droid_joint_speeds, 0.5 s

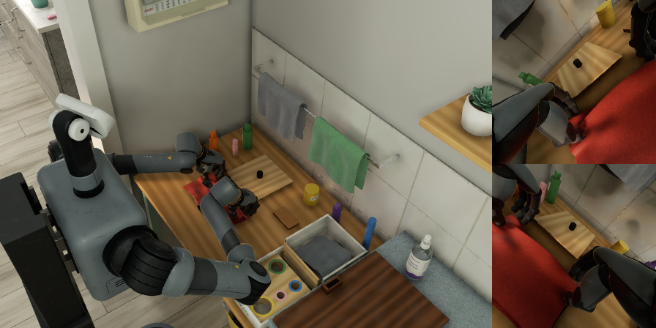R joints 47 21 -76 93 20 -68 77, 519 99 31, -9 5 -99, 97 21 -8, 31, tips 17 23 123, 26 71 125, 6 71 125, -15 70 121. L joints 3 43 -24 110 18 -66 35, 529 293 33, -8 7 -99, -100 0 8, 31, tips 17 -23 124, 26 -70 125, 6 -71 125, -15 -70 121. Torso joints 661. Base. Camera -88 -843 1354, 40 59 -70, 83 -56 0

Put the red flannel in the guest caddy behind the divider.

[0.19, 0.10, 0.06, 0.24, 0.27, 0.03, -0.34, 0.54, 0.000, -0.014, 0.000, 0.002, 0.013, 0.000, 0.000, 0.014, 0.000, -0.002, 0.014, 0.000, -0.03, 0.13, 0.32, 0.26, 0.07, -0.24, 0.13, 0.69, 0.000, 0.000, 0.000, 0.000, 0.000, 0.000, 0.000, 0.000, 0.000, 0.000, 0.000, 0.000, 0.000, 0.000, 0.000, 0.000]
